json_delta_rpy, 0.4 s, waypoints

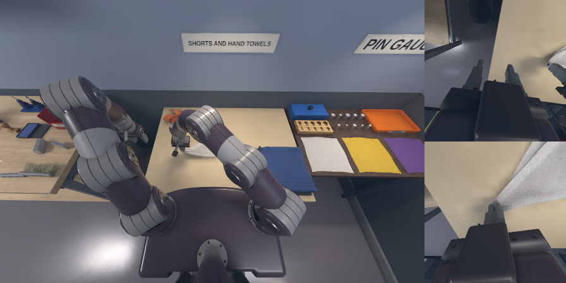R 426 176 884, 9 9 -99, 0 -100 -9, 3. L 431 392 973, 10 1 -100, 0 -100 -1, 50. Base. Head 0 58. Camera 13 -1 1627, 53 0 -85, 0 -100 0

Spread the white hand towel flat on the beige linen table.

{"right": {"position": {"x": -0.2, "y": 1.9, "z": -0.1}, "rotation": {"roll": -0.2, "pitch": 0.0, "yaw": -0.1}, "grip": 0.00}, "left": {"position": {"x": -0.4, "y": 2.0, "z": -0.5}, "rotation": {"roll": -0.2, "pitch": 0.0, "yaw": 0.0}}, "base": {"forward": -0.3, "left": 48.0, "turn_left": 0.2}, "head": {"pan": 0.1, "tilt": 0.0}}
